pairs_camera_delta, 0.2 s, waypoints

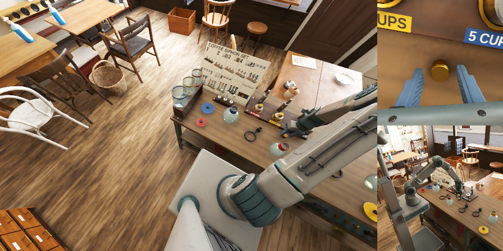R 614 57 786, 1 45 89, 96 24 -13, 44. Base. Camera 1520, 0 -45 -89

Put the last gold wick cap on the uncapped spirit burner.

position x=+0 y=+7 z=+14 rotation rx=+0.1 ry=+0.0 rz=+0.0 | base forward=+0 left=+0 turn_left=+0.0
